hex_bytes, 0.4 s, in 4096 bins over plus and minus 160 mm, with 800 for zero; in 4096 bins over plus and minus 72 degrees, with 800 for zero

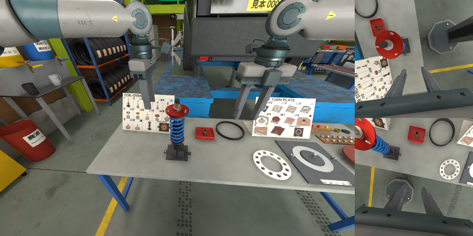R 235 234 335, -1 100 0, 100 1 -2, 50. L -112 232 426, 0 100 1, -10 1 -99, 50. Base. Head 0 36. Camera 662, 0 59 81, 100 0 0

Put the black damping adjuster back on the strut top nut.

7FE7F97FC8008008009BA6C98F78167FC80571B9C7800800800800800
